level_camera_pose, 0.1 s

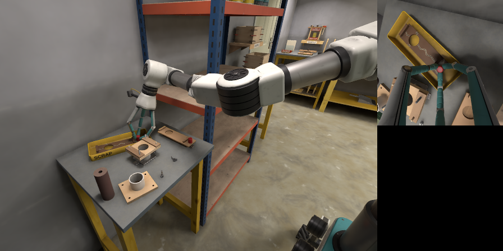R -222 449 653, -32 94 -12, 70 32 63, 13, tips 0 -12 199, 10 7 199, -13 8 199. Base. Camera 476, 0 51 86, 100 0 0
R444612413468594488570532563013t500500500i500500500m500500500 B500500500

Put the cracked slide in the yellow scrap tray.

R444612413468594488570532563011i501500501m499500501
